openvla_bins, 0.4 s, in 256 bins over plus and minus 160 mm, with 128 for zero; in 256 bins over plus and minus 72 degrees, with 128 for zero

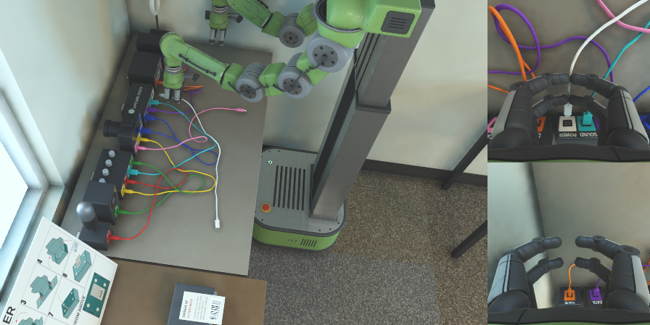R -103 -487 1852, -8 56 82, -12 82 -57, 17, tips 18 -17 131, 18 17 130, -18 17 131, -18 -16 131. L -258 -240 1730, -9 58 81, -11 80 -59, 0, tips 19 8 132, 18 -7 132, -18 -8 131, -18 8 131. Base. Camera 1337, 8 -56 -82

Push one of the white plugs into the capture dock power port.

128 128 128 128 128 128 36 128 128 128 128 128 128 128 128 128 128 128 128 125 127 127 129 131 125 0 128 125 126 128 131 126 128 132 126 128 124 126 128 128 128
